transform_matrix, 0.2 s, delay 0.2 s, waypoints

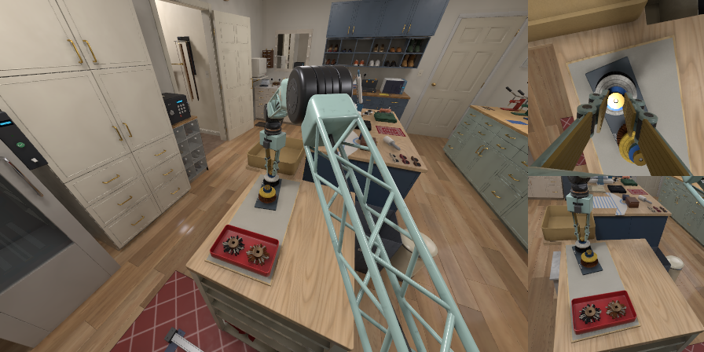R 888 524 126, 0 0 -100, -33 -94 0, 29. Camera 61 243 719, 75 30 -59, 37 -93 0
matrix: 0.943 -0.333 0.000 0.888 -0.333 -0.943 -0.002 0.524 0.000 0.002 -1.000 0.126; gripper: 0.029

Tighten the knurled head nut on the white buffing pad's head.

matrix: 0.236 -0.972 -0.002 0.888 -0.972 -0.236 -0.001 0.524 0.001 0.002 -1.000 0.127; gripper: 0.020
